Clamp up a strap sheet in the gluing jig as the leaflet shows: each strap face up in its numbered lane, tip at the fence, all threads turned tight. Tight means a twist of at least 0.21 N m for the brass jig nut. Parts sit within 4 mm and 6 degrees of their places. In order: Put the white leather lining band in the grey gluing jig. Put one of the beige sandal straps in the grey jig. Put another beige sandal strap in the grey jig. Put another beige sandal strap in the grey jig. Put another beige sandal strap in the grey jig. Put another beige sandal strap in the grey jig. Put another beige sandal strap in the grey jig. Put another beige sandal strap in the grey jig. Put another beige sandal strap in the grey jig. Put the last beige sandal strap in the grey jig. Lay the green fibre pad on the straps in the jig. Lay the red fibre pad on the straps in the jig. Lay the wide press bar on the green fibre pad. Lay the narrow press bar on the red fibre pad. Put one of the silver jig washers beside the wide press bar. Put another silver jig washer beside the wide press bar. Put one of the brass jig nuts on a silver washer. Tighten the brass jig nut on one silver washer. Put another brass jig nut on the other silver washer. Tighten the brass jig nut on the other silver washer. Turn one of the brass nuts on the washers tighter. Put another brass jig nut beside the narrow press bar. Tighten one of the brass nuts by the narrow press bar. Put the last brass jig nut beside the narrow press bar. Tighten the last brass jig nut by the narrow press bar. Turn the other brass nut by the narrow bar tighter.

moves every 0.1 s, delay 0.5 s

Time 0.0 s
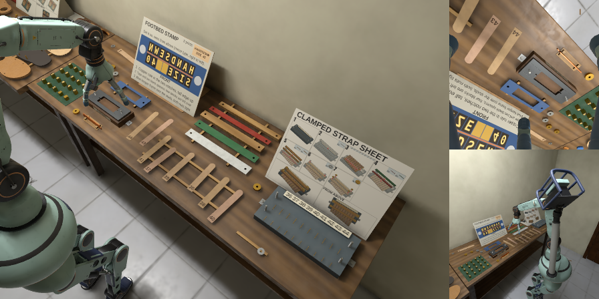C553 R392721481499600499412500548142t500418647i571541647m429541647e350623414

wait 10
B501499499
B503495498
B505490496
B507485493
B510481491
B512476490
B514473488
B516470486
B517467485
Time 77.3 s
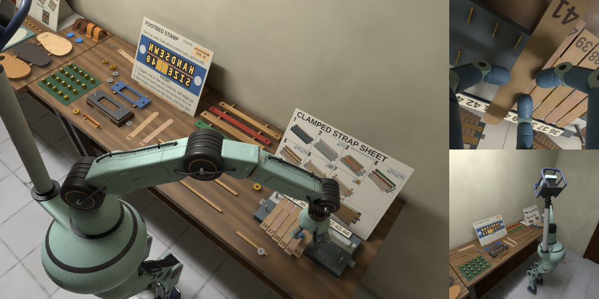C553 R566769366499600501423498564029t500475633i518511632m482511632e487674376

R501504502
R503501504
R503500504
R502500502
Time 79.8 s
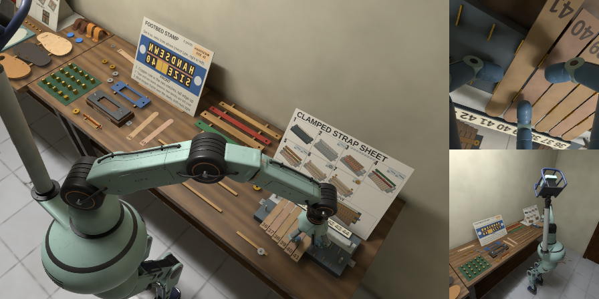C553 R566774367499600501424499565048t500468633i527516633m473516633e488676377

R500478500
R500489500
hold
R500500500
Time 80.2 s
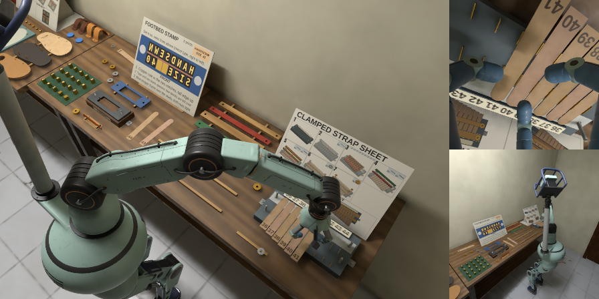C553 R567763367500600501424499565048t500468633i527516633m473516633e485670377

hold
hold
B500502500
B501505500
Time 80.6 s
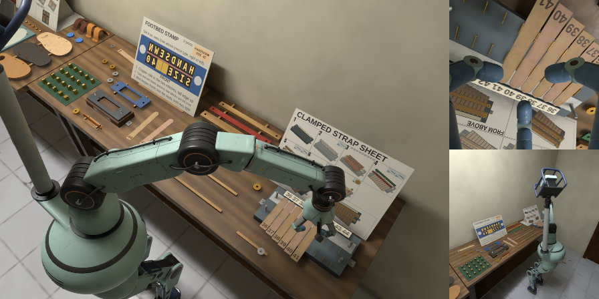C553 R567755367500600501424499565048t500468633i527516633m473516633e484668377

B501509500
B502513500
B502516500
B503519500
B503522500
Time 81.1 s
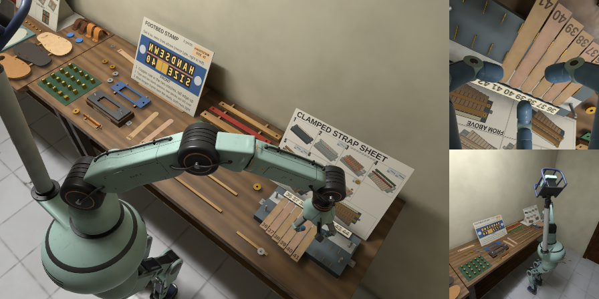C553 R566755367499600501424498565048t500468633i527516633m473516633e483668378

B504525500
B504528500
B504530500
B505532500
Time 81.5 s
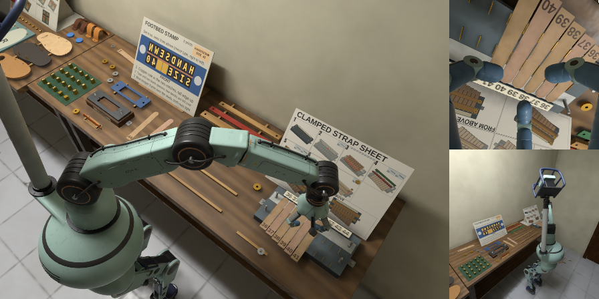C553 R561755372499600501424499565048t500468633i527516633m473516633e479668383

B505534500
B505536500
B505537500
B505538500
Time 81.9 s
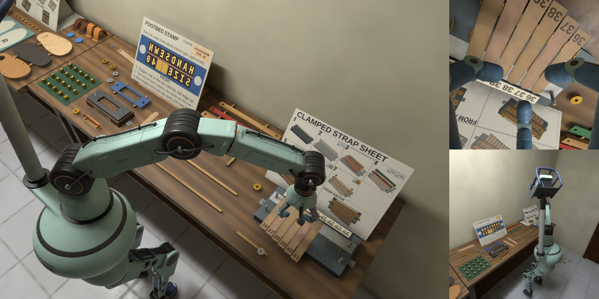C553 R553755382499600501424499565048t500468633i527516633m473516633e471668392

B506538500
B506538500
B506538500
B505537500
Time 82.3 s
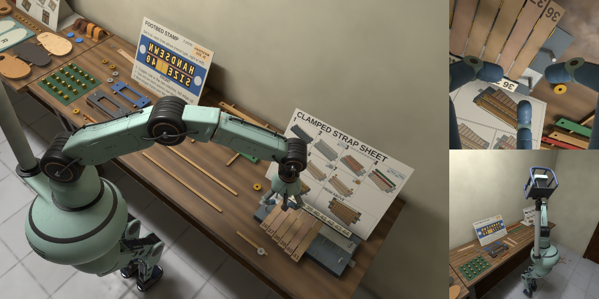C553 R543755393499600501424499565048t500468633i527516633m473516633e460668404

B505537500
B505536500
B505534500
B505532500
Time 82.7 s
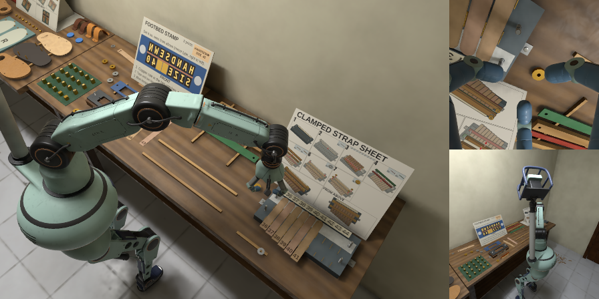C553 R531755406499600501424499565048t500468633i527516633m473516633e449668416

B504530500
B504528500
B504526500
B503522500
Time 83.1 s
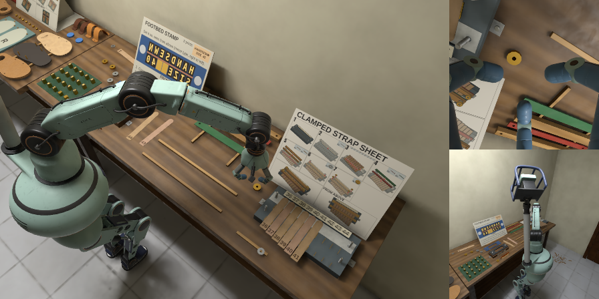C553 R521755418499600501424499565048t500468633i527516633m473516633e438668428

B503519500
B502516500
B502512500
B501508500
